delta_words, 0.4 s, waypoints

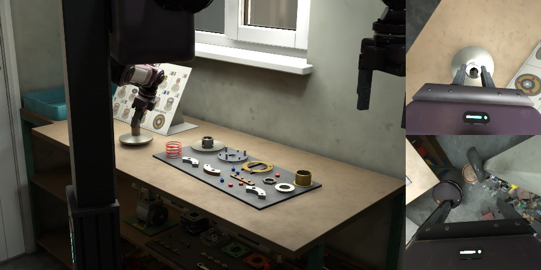R 315 238 858, 0 100 0, 33 0 -94, 110. L -259 579 1913, -36 93 10, 26 0 97, 33. Base. Camera 1466, 0 31 95, 100 0 0

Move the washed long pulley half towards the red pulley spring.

R right 0 tipaway 0 L right 2 up 32 near 7 ccw 1 close 33 B500500500
